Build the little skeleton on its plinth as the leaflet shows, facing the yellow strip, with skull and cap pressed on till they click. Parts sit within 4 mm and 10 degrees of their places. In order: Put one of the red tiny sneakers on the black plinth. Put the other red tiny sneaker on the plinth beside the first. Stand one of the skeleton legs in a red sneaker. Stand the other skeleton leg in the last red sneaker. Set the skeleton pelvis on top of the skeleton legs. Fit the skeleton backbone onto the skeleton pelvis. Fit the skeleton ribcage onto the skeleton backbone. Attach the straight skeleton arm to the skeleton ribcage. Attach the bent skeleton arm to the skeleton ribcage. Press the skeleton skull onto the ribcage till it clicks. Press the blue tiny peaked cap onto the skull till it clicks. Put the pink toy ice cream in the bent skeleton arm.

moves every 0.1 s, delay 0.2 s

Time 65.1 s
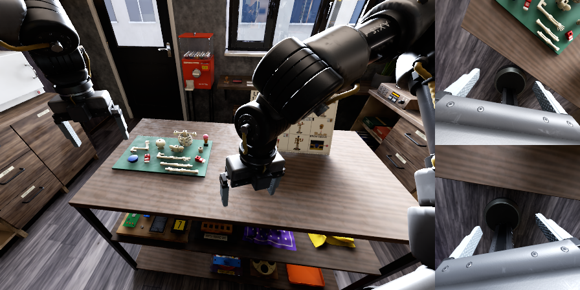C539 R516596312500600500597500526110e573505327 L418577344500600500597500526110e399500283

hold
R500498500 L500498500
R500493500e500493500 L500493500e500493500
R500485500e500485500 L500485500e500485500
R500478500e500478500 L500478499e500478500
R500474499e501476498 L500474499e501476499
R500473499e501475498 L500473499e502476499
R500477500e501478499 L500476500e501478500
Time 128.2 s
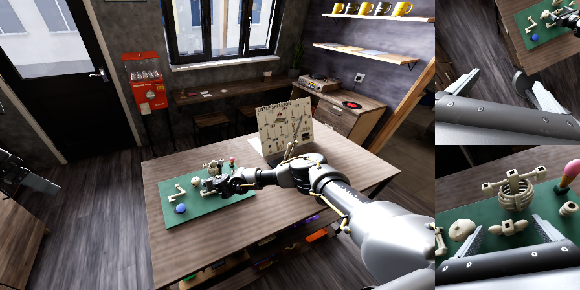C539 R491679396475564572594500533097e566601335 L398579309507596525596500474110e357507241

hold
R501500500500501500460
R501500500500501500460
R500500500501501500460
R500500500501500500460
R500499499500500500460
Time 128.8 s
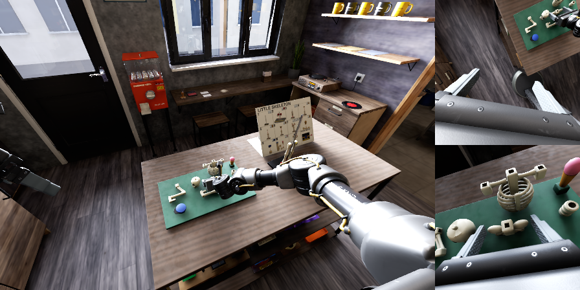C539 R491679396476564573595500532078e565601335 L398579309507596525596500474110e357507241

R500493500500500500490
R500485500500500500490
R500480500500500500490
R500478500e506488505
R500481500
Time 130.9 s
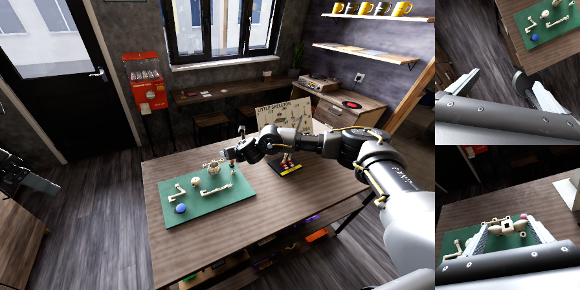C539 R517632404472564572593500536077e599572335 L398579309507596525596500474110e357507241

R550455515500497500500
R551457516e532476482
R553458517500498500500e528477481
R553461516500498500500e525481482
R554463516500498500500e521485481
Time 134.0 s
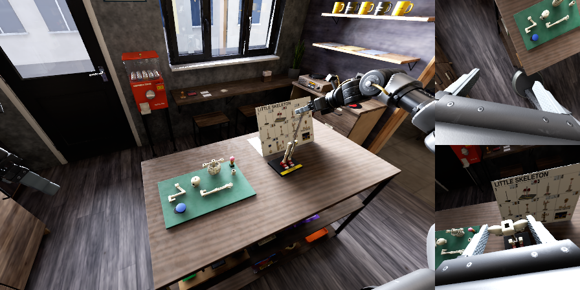C539 R595597427465565568589500545077e624555318 L398578309507596525596500474110e357506241

R500504500
R500506499
R500506499
R500505499
R500503499
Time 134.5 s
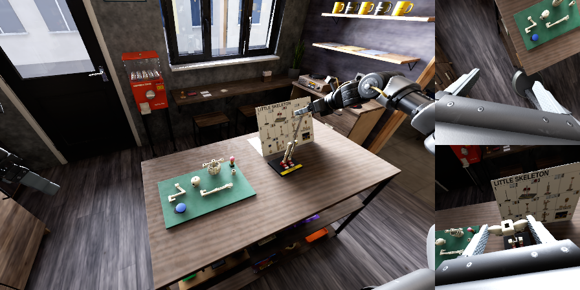C539 R595599427466565568589500545077e625556318 L398578309507596525596500474110e357506241

hold
hold
hold
R500505499
R501510499
R501517499
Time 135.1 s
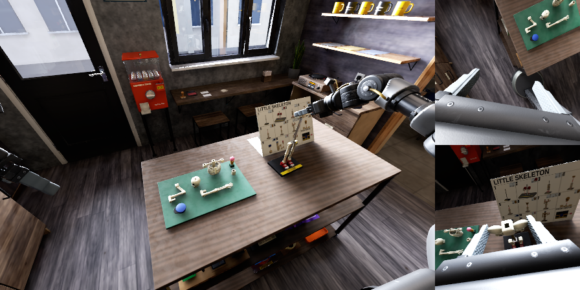C539 R595600427466565568589500545077e625556318 L398578309507596525596500474110e357506241

R501521499
R500525499
R500526499
R500526499
R501526499
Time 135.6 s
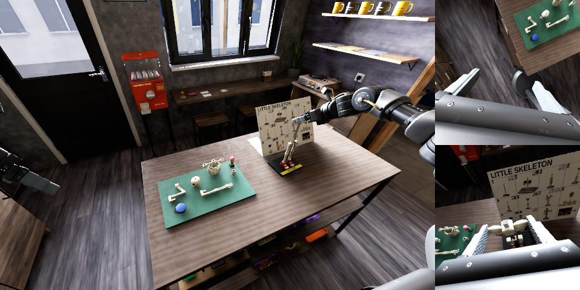C539 R595613427465565568589500545077e625562318 L398578309507596525596500474110e357506241

R501527499
R500527499
R500526499
R500525499
R501522499e497507501
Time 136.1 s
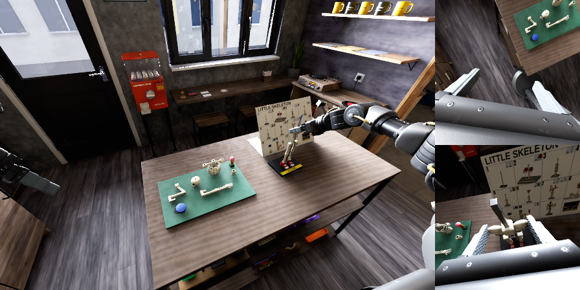C539 R595625427465565568589500545077e624568318 L398578309507596525596500474110e357506241

R500518499
R500513499
R500511499
R501508499
R501507499
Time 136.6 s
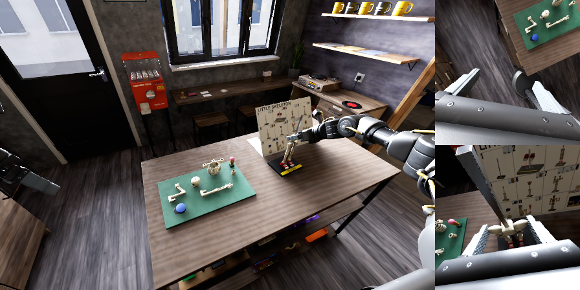C539 R595634427465565568589500545077e622572319 L398579309507596525596500474110e357506241

R500505499
R500503499
hold
hold
R500502499499500500510
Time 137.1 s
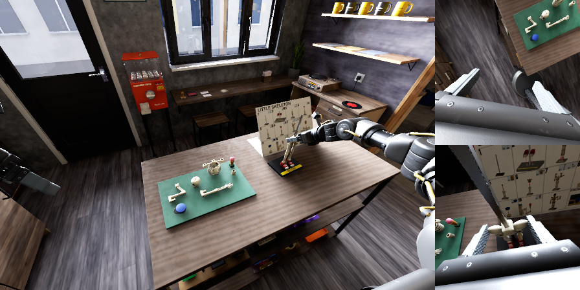C539 R595636427465565568589500545077e622573319 L398579309507596525596500474110e357506241

R501500497500500500508
R505493489
R510481480
R511470468499499499500
R505467459499497499500
R482475460499495499500
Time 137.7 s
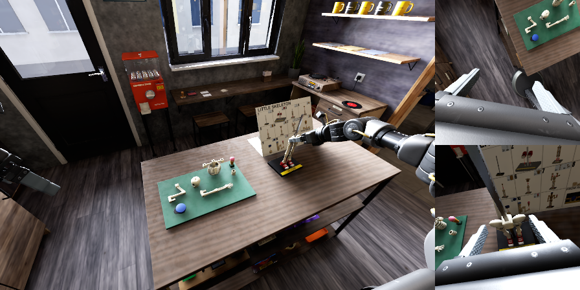C539 R598630419466565568589500545085e630569311 L398579309507596525596500474110e357506241

R456489465498493498460
R438503477497491498460e495496508
R433513487496490498470e485500520
R433520494496490498500
R435525495497489498500
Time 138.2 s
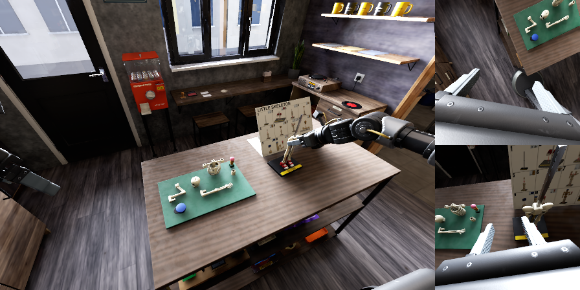C539 R574627404459569560582499557043e633566308 L398579309507596525596500474110e357506241

R438528497497489498500
R441531499498489498500
R441535501498489498500
R443539502498490499500
R447542504498491499500e457521525
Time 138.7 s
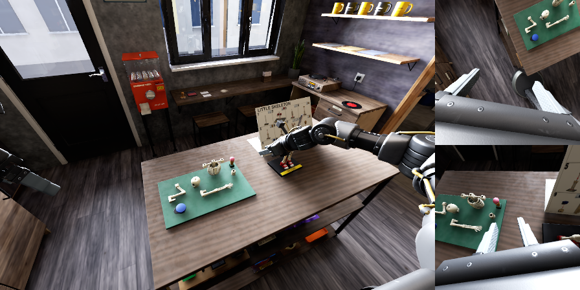C539 R545641404452573549571499571041e617574324 L398579309507596525596500474110e357506241

R454546505499492499500e457523520
R463545505500494500500e460525515
R473544504500496500500
R485533503
R493522502
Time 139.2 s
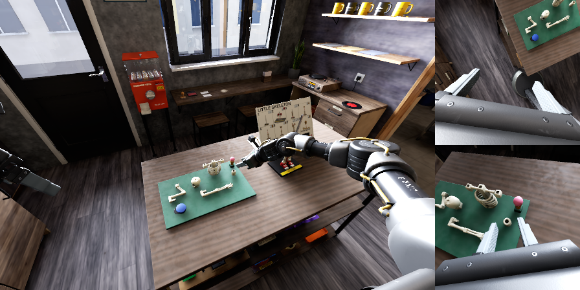C539 R522666406447575540560500580041e596587333 L398579309507596525596500474110e357507241

hold
R500503500
hold
R500500500
hold
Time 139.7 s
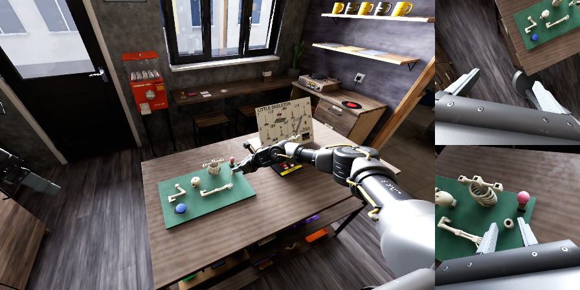C539 R521670407447574541561500579041e592590333 L398579309507596525596500474110e357507241

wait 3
R500499501
hold
R500500500
hold
R500503500
R498506501
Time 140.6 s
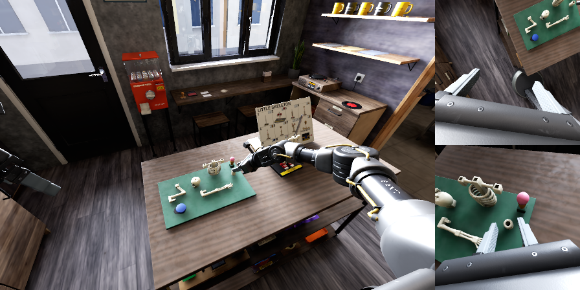C539 R521670407447574541561500579041e592590333 L398579309507596525596500474110e357507241

R496513501
R495519502
R494521503
R495518503
R497513502500500501500
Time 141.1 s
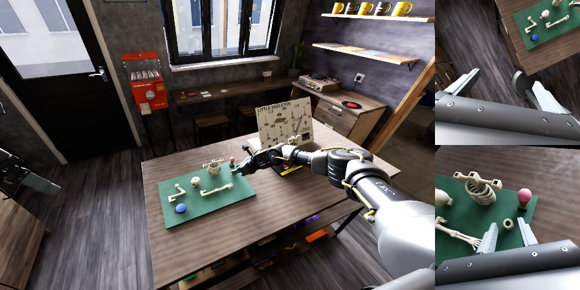C539 R520676408447574541561500580041e587595333 L398579309507596525596500474110e357507241

R498509501
R499505501
R499502500
hold
R500500500
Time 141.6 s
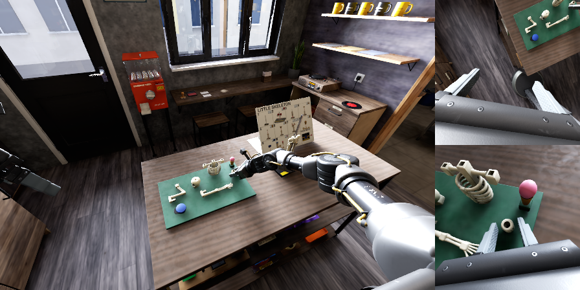C539 R518681409446574540560500580041e583598333 L398579309507596525596500474110e357507241

hold
R500499501500500500460
R501499501500501499500
hold
R500499500
R500496500
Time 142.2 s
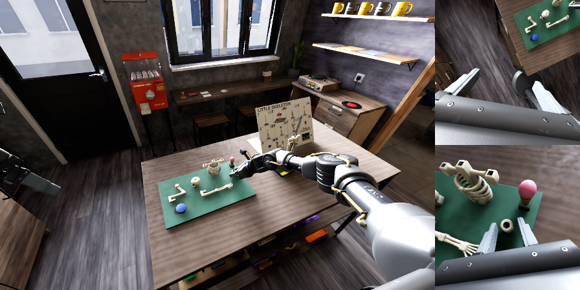C539 R518681409447574541561500579030e583598333 L398579309507596525596500474110e357507241

R500489500
R501482500
R500479500
R500480500
R500484500e506488503
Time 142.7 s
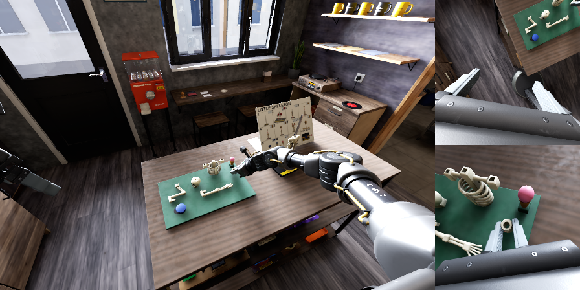C539 R518676409447574541561500579021e586594334 L398579309507596525596500474110e357507241

R499491499
R500496500
hold
hold
hold
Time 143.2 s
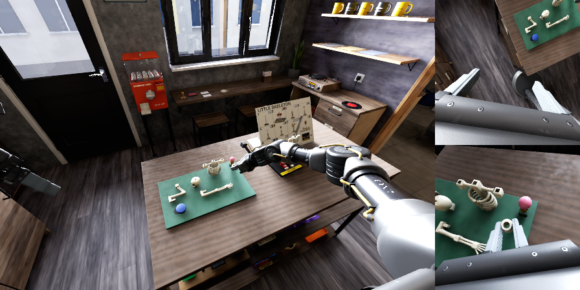C539 R518671409447575541561500579021e588591335 L398579309507596525596500474110e357507241

R502492500
R505482501500501500500
R513465503499503500500
R520453505499505500500
R527445506499506499500
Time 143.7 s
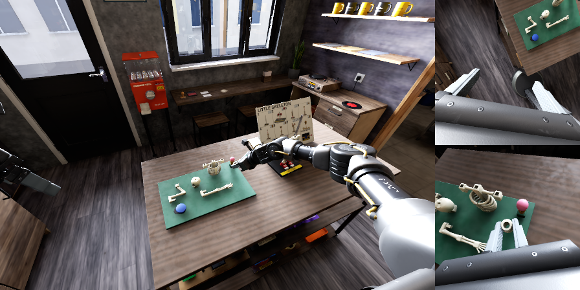C539 R521663409448575542563500578021e592587334 L398579309507596525596500474110e357507241

R531444507499506499500e526465496
R534444508499507499500e525466494
R536446509500508500500e523467494
R538447510500508500500e521472492
R540448510500508500500e520473490
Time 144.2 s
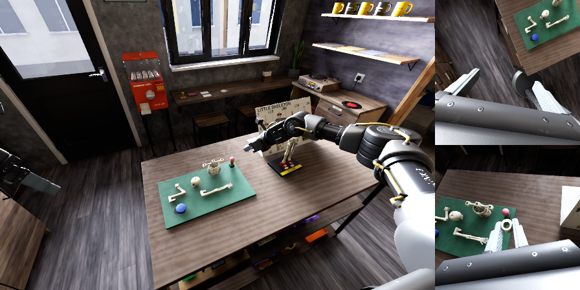C539 R537635413454575547572500569021e605570332 L398579309507596525596500474110e357507241

R542450510500509500500e517475492
R542452510500509500500e515476491
R544452511500509500500e513476491
R546454511500508500500
R547457512500508500500
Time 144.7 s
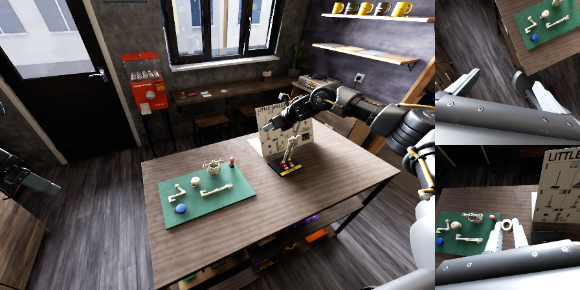C539 R561607419463575554583500556021e614558327 L398579309507596525596500474110e357507241

R549459512501507500500
R550465512501506500500
R550472512501506500500
R544487510
R535500508500503500500
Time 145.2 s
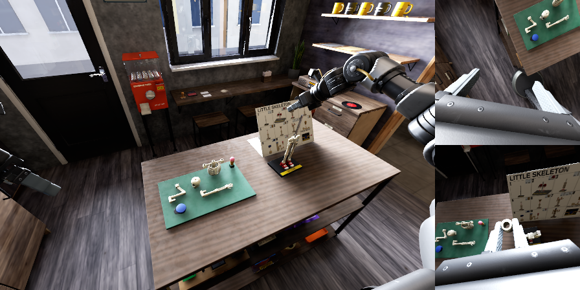C539 R584591424468574559588500548021e617549324 L398579309507596525596500474110e357507241

R523511506
R513517504
R505517501
R502514500
R501510499
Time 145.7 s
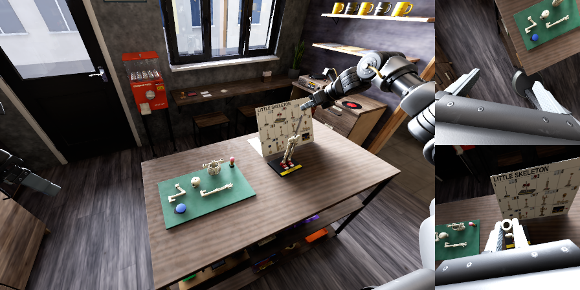C539 R595595427469574560589500545021e617550324 L398579309507596525596500474110e357507241

R500506500
R500503500
hold
hold
hold
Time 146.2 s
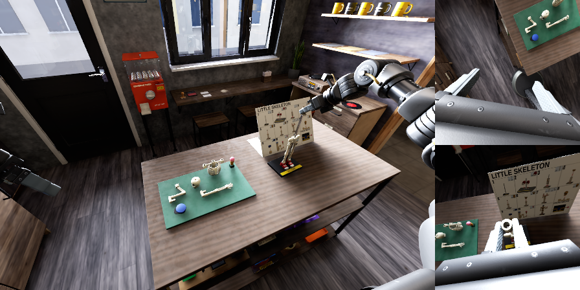C539 R595598427469574560589500545021e618552324 L398579309507596525596500474110e357507241

hold
hold
R500499499
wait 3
R499501500
hold
R499502500501500500500
R499502500
R500503499
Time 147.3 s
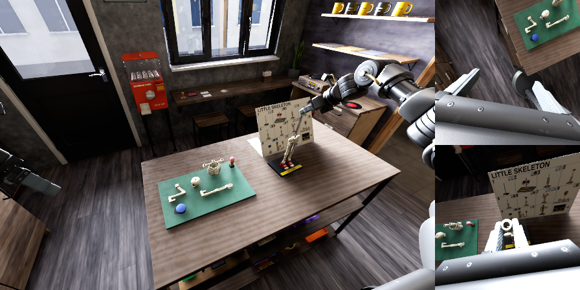C539 R595599427469574560589500545021e618552324 L398579309507596525596500474110e357507241

R500502499
R500503500
R500503500
R500503500
R500504500
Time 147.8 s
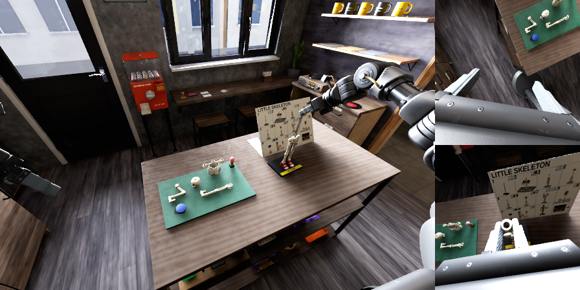C539 R595600427469574560589500545021e618553323 L398579309507596525596500474110e357507241

R500505500
R500505500e501500499
R500504500e501499499
hold
hold
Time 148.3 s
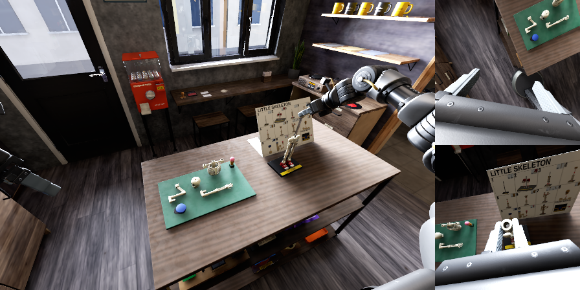C539 R595602427469574560589500545021e619554323 L398579309507596525596500474110e357507241

hold
R500506499
R500512499499500499500
R500519500
R500523500
R500527500
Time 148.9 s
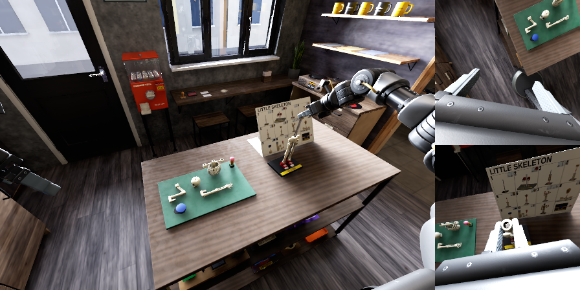C539 R595607427470575560589500545021e619555323 L398579309507596525596500474110e357506241

R500528499
R500529499
R500527500
R500525500
R500520500
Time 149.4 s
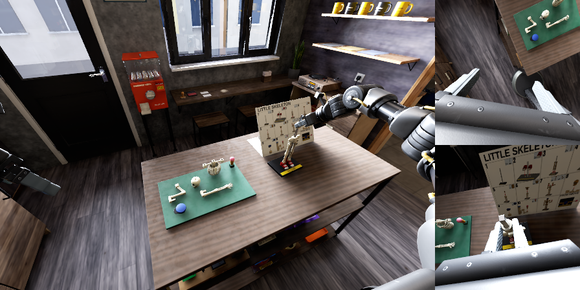C539 R595620426470575560589500545021e619563323 L398579309507596525596500474110e357507241

R500517499
R499512499
R500510499
R500507500
R500505500
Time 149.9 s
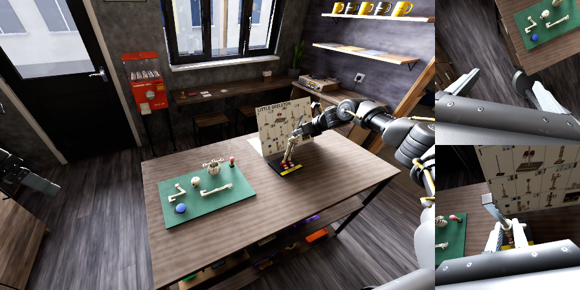C539 R595629426470574560589499545021e618567323 L398579309507596525596500474110e357507241

R500503499
R500502499
R500502499500500500500
hold
hold
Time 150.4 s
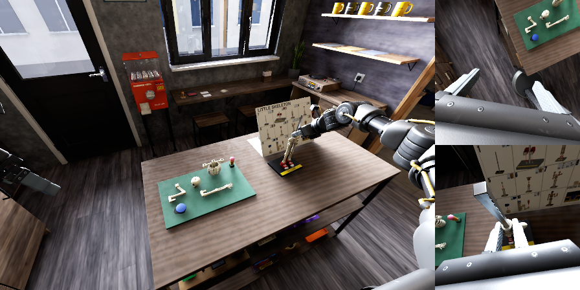C539 R595631427470574560589499545021e618568323 L398579309507596525596500474110e357507241

R500500500
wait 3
R501501500500500500510
R502500498500500500508
R505491491
R506480482
